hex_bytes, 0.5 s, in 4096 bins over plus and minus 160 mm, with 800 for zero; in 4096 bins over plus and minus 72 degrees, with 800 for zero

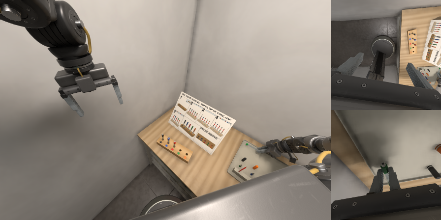R 660 754 331, -27 93 26, -69 0 -72, 15. L -209 250 259, 4 100 -8, 88 0 48, 110. Base. Camera 792, 0 72 69, 100 0 0

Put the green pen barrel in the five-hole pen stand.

62FA976E48D194CAFAEB3800800800800800800000800800800
